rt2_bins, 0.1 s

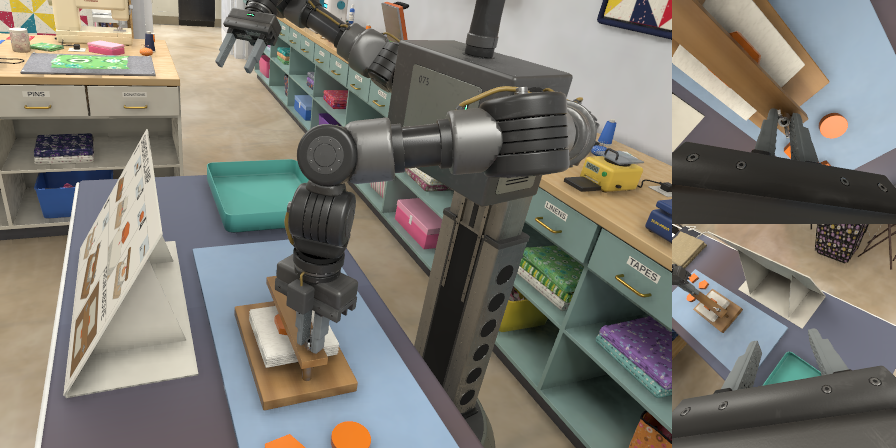R 501 -253 380, 58 40 -71, 57 -82 0, 61. L 606 316 109, 0 1 -100, -38 92 1, 16. Base. Camera 929 819 628, -50 -73 -47, -85 52 10

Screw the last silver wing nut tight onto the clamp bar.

0 128 128 128 128 128 128 114 128 128 128 128 128 128 255 128 128 128
